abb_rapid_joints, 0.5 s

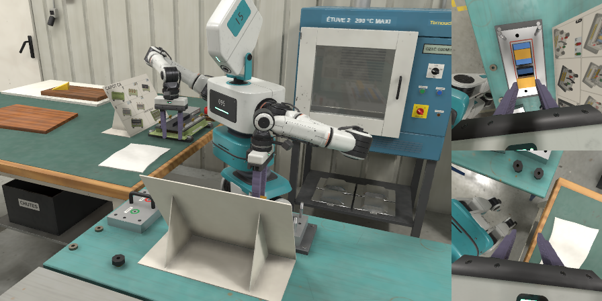R joints 128 45 -104 131 -61 83 -145, 300 -151 1066, 0 0 -100, 73 -68 0, 57. L joints 103 104 -85 138 -82 103 -19, 254 404 1017, 4 3 -100, 81 59 5, 47. Torso joints 386. Base. Camera 947 1294 1622, -50 -79 -37, -85 53 1
T_ROB_R: MoveAbsJ [127.7,44.5,-103.8,131.3,-61.5,83.2,-145.4], vmax, fine, tool0;
T_ROB_R: g_MoveTo 57.3;
T_ROB_L: MoveAbsJ [103.2,103.9,-85.5,137.8,-81.8,103.1,-19.2], vmax, fine, tool0;
T_ROB_L: g_MoveTo 47.3;
Set_torso [386.3];
Set_base [0.0,0.0,0.0];

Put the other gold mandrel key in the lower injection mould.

T_ROB_R: MoveAbsJ [127.7,44.6,-103.9,131.4,-61.6,83.1,-145.4], vmax, fine, tool0;
T_ROB_L: MoveAbsJ [105.3,106.2,-89.1,141.2,-85.7,101.1,-18.7], vmax, fine, tool0;
T_ROB_L: g_MoveTo 36.3;
Set_base [0.0,0.1,0.0];
